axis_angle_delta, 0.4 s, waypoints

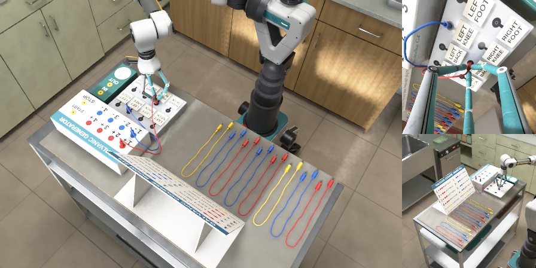R 545 -207 89, 5 12 -99, -99 -10 -7, 10, tips 0 -12 198, 10 7 199, -10 5 197. Base. Camera 1078 501 1157, -41 -36 -84, -67 74 1

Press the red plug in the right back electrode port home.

position: 0.0 0.0 0.1; rotation: -0.93 -0.36 -0.08 0.1; gripper: 2.2; thumb: 0.0 -0.5 0.1; index: 0.5 0.2 0.1; middle: -0.5 0.4 0.2
base: 0.0 0.0 0.0
